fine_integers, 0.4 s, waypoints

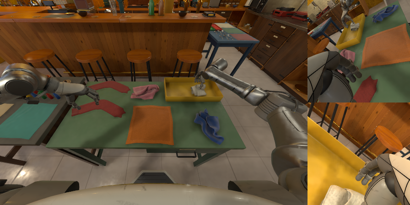R 783 -367 871, -7 0 -100, 100 5 -7, 67, tips 12 10 134, 25 93 135, 7 93 135, -12 93 131. L 459 342 1002, 1 0 -100, -50 87 0, 69, tips 12 -8 134, 25 -94 135, 7 -93 135, -11 -94 131. Base. Head 0 50. Camera 125 0 1416, 64 0 -76, 0 -100 0
78285,-36727,87129,-21255,-22442,729,6652,1190,981,13401,2513,9253,13514,653,9252,13519,-1183,9324,13139,45866,34176,100188,-8041,30311,23,6923,1161,-810,13407,2502,-9370,13549,658,-9336,13545,-1146,-9422,13139,0,0,0,-16,8715

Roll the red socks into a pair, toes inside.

77811,-36819,89776,-21391,-22583,505,7210,1177,705,13402,2515,9559,13516,655,9559,13518,-1109,9618,13140,45866,34194,100180,-8040,30305,14,6932,1143,-774,13396,2499,-9407,13547,653,-9326,13547,-1141,-9465,13133,19,17,0,-11,8715
